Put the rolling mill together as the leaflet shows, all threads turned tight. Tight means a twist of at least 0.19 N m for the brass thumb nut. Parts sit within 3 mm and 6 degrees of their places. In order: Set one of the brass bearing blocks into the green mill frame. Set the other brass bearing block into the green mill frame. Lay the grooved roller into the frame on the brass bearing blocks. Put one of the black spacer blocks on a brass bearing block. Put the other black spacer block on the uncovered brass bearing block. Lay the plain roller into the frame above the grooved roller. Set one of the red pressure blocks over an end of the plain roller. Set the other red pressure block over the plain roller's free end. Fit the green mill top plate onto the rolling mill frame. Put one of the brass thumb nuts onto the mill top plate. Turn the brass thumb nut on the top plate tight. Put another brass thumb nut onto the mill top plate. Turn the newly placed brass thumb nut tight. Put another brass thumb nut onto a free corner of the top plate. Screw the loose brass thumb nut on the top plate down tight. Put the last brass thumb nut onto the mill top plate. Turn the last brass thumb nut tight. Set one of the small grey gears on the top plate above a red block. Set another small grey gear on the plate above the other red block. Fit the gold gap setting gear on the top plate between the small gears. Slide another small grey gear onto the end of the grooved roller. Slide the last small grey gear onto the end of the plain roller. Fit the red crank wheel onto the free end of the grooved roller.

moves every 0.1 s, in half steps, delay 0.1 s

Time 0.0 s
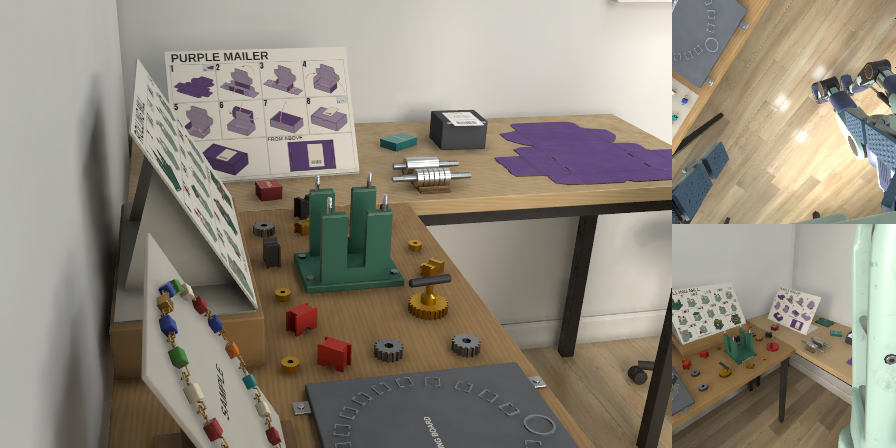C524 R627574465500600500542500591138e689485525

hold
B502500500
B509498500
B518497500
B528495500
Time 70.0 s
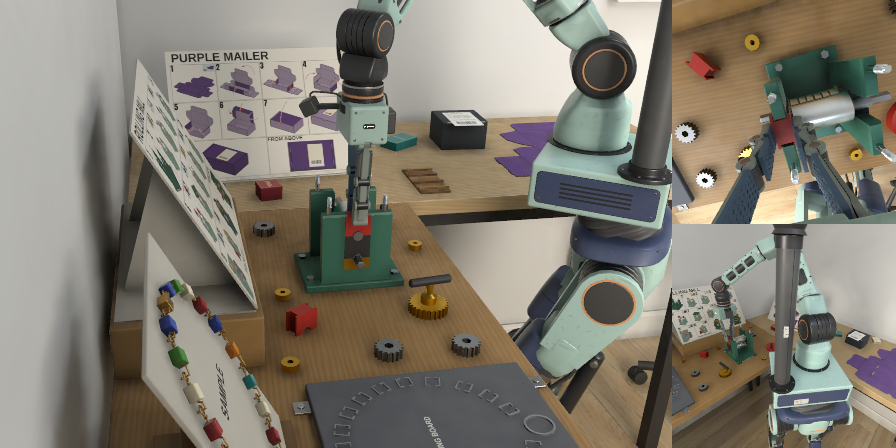C524 R511624540500600500479500598023e557507600

hold
R500500500500500500510
hold
hold
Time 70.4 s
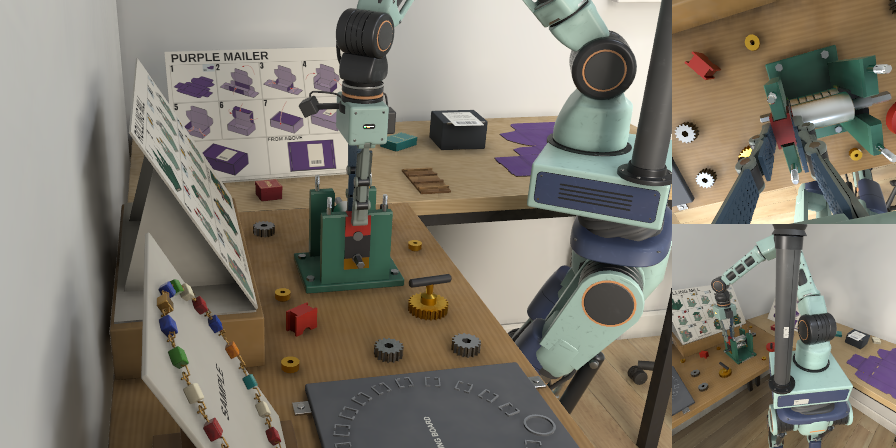C524 R511624540500600500479500598026e557507599

hold
hold
hold
R500480500
R499456498
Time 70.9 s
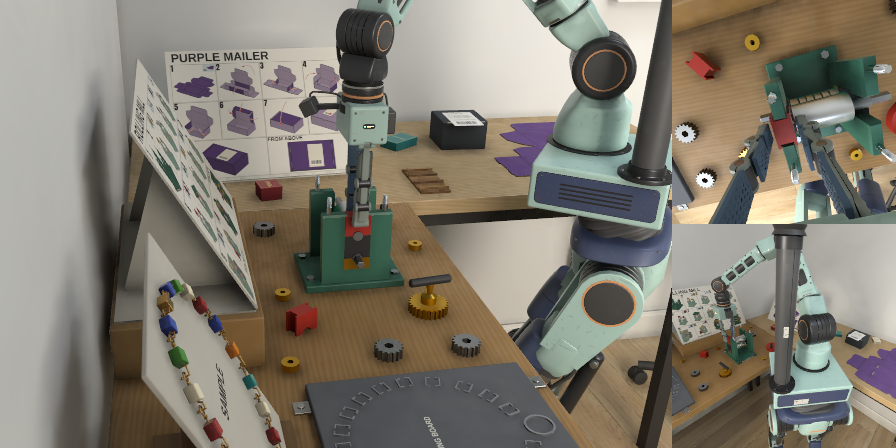C524 R511623540500600500479500598033e557507599

R494434491500492500500
R487424479500482500500
R473436455500478500500
R461460432500478500509
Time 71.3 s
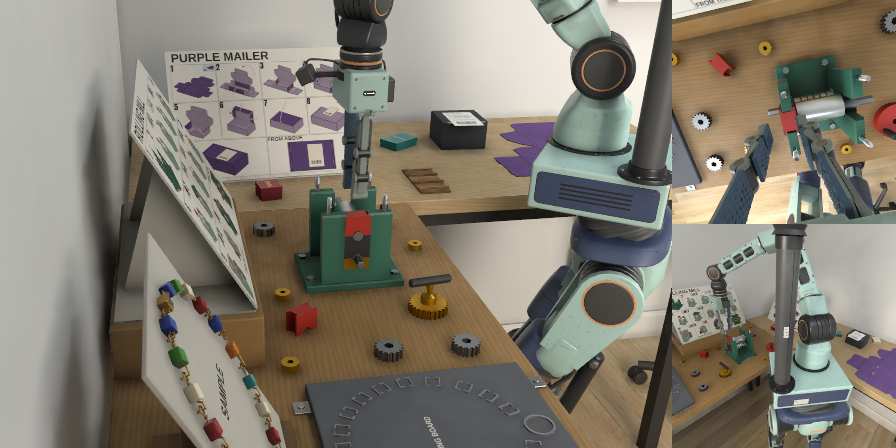C524 R509609536499600500470500596033e561503600

R453496422502476499500e442550454
R453526422502476499500
R456550429500476500500
R462566438498476501500
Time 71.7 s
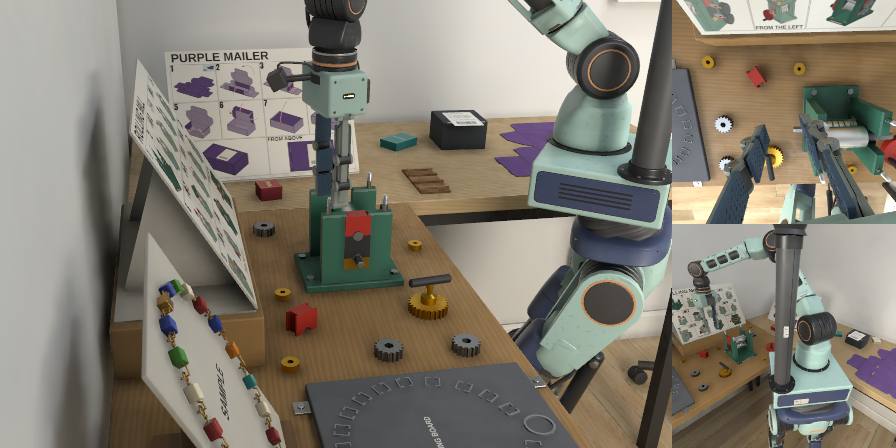C524 R499610520501600501454500589042e550513590

R467576446498476501500
R472582453499476503500
R478584462499478503500
R482580473499480503500e473560476
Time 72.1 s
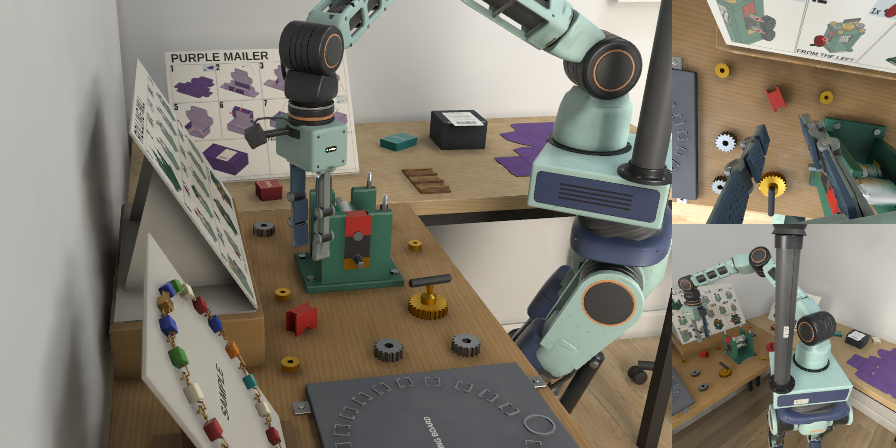C524 R493626509501600501439500579042e541528579

R486564482499484503500
R493546488498488501500
R497522493
hold
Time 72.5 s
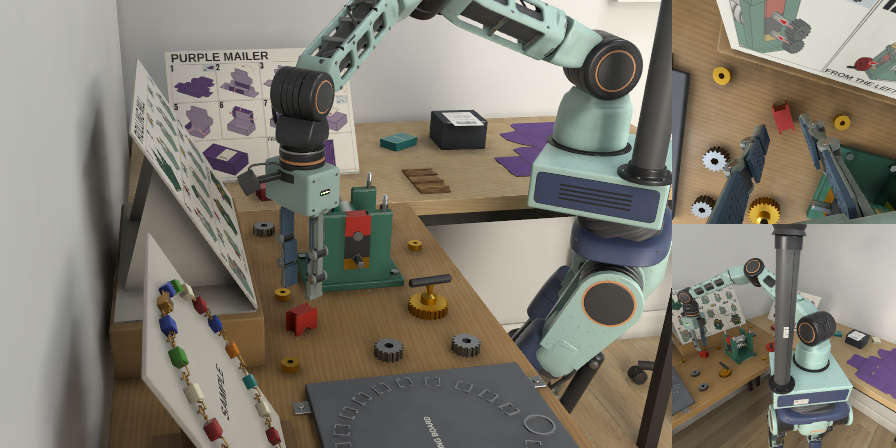C524 R490639505501600500430500572042e536538574

hold
hold
R501514502
R503528501
